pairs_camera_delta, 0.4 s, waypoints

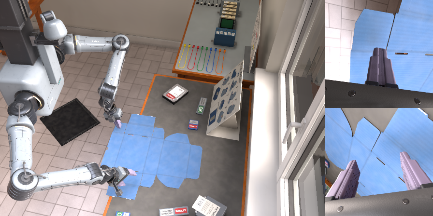R -172 355 1654, 45 26 85, -71 68 17, 70. L -255 103 1933, 25 69 68, 95 -4 -30, 0. Base. Camera 2310, 0 -67 -74

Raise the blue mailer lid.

R: position x=+68 y=+1 z=-18 rotation rx=+8.8 ry=-0.3 rz=-27.4 | L: position x=-10 y=+35 z=-32 rotation rx=-4.6 ry=+7.0 rz=-5.6 | base forward=+0 left=+0 turn_left=+0.0
